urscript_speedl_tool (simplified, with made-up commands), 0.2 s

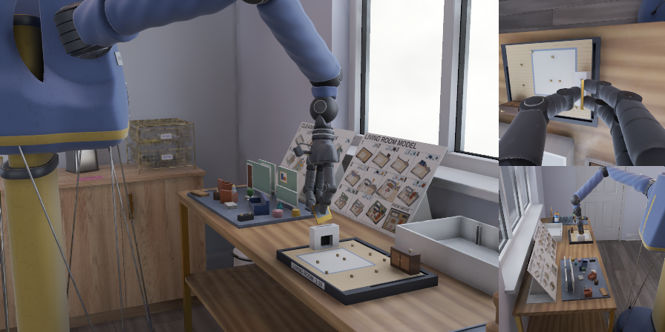R 183 374 1455, -7 96 -29, -34 25 91, 0, tips 0 -11 176, 15 10 178, -15 10 178. Base. Camera 508, 0 18 98, 100 2 0

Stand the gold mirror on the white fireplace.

speedl(in_tool([0.006, -0.009, 0.028, -0.04, -0.02, -0.05]), a=5)
rq_move(254)
set_thumb([0.000, 0.000, 0.000])
set_index([0.000, 0.000, 0.000])
set_middle([0.000, 0.000, 0.000])
set_base([0.000, 0.000, 0.00])
